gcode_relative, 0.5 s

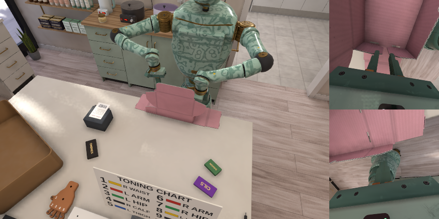R 337 -203 76, 4 19 -98, -3 -98 -19, 0. L 459 69 77, 1 -1 -100, -100 8 -1, 27. Base. Camera 1247 109 938, -63 -19 -76, -28 96 -1

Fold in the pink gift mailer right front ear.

T1 G91 G1 X62.0 Y-0.1 Z-13.3 A0.7 B0.6 C0.2 S0.0
T2 G91 G1 X0.0 Y0.0 Z0.0 A0.0 B0.0 C0.0 S29.1
